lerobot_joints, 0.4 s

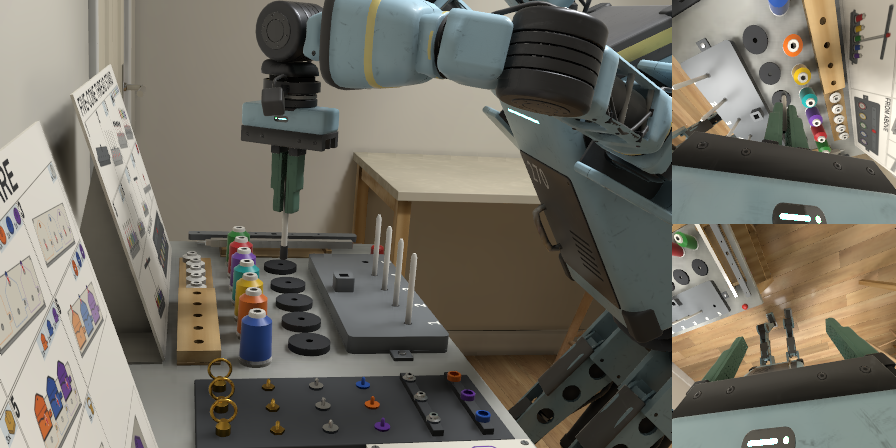R joints 160 34 -90 100 -52 105 -109, 406 -148 336, 0 0 -100, 0 -100 0, 110. L joints 144 47 -109 89 -73 91 -80, 554 308 152, 0 1 -100, 88 -47 -1, 6. Torso joints 382. Base. Camera 573 1288 383, -8 -96 -25, -100 7 7
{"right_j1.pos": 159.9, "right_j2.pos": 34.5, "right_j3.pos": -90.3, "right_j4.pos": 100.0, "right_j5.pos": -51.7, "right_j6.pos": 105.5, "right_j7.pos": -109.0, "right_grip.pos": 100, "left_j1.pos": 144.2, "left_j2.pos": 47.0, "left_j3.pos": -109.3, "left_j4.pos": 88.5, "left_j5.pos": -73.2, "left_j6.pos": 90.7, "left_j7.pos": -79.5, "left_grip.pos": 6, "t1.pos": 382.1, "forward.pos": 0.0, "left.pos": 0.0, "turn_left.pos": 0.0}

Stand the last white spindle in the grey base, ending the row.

{"right_j1.pos": 159.9, "right_j2.pos": 34.4, "right_j3.pos": -90.3, "right_j4.pos": 100.0, "right_j5.pos": -51.7, "right_j6.pos": 105.5, "right_j7.pos": -109.0, "right_grip.pos": 100, "left_j1.pos": 144.6, "left_j2.pos": 44.9, "left_j3.pos": -107.8, "left_j4.pos": 103.9, "left_j5.pos": -72.0, "left_j6.pos": 87.0, "left_j7.pos": -62.5, "left_grip.pos": 0, "t1.pos": 381.7, "forward.pos": 0.0, "left.pos": -0.1, "turn_left.pos": 0.0}
